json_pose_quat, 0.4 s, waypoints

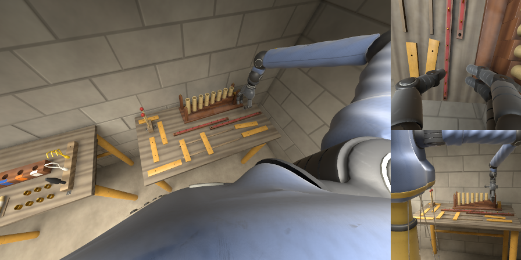R 694 -573 155, 0 -1 -100, 100 9 0, 45, tips 0 -35 177, 15 33 178, -15 33 178. Base. Head -16 58. Camera 122 -29 924, 50 -14 -85, -28 -96 0
{"arm": {"position": [0.694, -0.573, 0.155], "rotation": [0.004, 0.675, 0.738, 0.000], "gripper": 0.045, "thumb": [0.000, -0.035, 0.177], "index": [0.015, 0.033, 0.178], "middle": [-0.015, 0.033, 0.178]}, "base": [0.000, 0.000, 0.000], "head": [-0.279, 1.018]}

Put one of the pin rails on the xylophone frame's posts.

{"arm": {"position": [0.657, -0.579, 0.078], "rotation": [0.003, 0.681, 0.732, 0.000], "gripper": 0.046, "thumb": [0.000, -0.034, 0.177], "middle": [-0.015, 0.034, 0.178]}, "base": [0.000, 0.000, -0.001]}
